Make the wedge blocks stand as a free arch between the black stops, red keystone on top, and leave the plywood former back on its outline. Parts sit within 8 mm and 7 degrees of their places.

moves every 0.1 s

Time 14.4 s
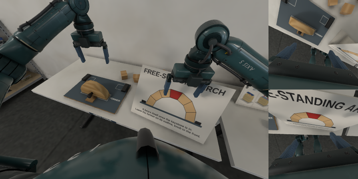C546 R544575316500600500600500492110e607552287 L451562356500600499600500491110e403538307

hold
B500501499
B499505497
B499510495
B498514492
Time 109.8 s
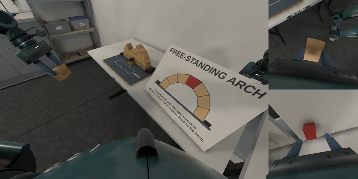C546 R655594352535591523446500584078e624528266 L407570347542591496491500400049e374527275

R507508499501509499500
hold
R500500500
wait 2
R502510497500500499490
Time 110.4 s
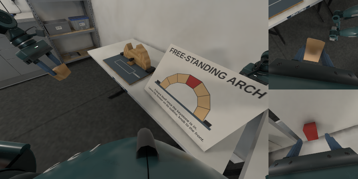C546 R656595352536591521450500587078e623528268 L407570347542591496491500400049e374527275

R505521495
R508525498500501500500
R509523502
R508520504
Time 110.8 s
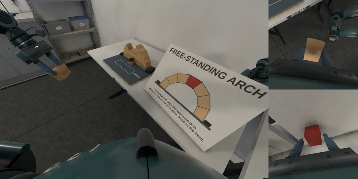C546 R659605352537591521451500587068e623533270 L407570347542591496491500400049e374527275

R507518504
R505510503
R501503501
hold
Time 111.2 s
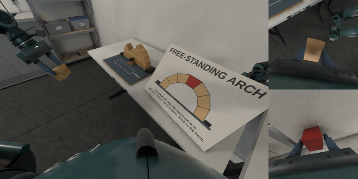C546 R661610353537591521451500587068e621536272 L407570347542591496491500400049e374527275

R500500500500500500460
R500500500500500500460
R500500500500500500460
R500500500500500500460
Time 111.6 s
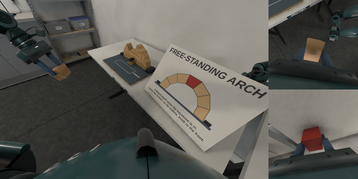C546 R661610353537591521451500587051e621536272 L407570347542591496491500400049e374527275

R500500500500500500490
R500500500500500500490
R500500500500500500490
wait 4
R499487500500499500500 L513501505
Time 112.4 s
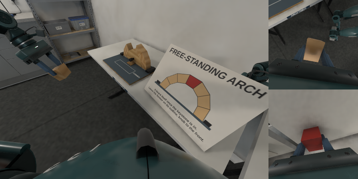C546 R661609353537591521451500587049e621536273 L408570347542590496491500400049e374527275

R496474501500497500500 L527503510
R486467504500491500500 L538504515
R474466507500484500500 L545505518e516493523
R463462509500477500500 L547505519e519492525
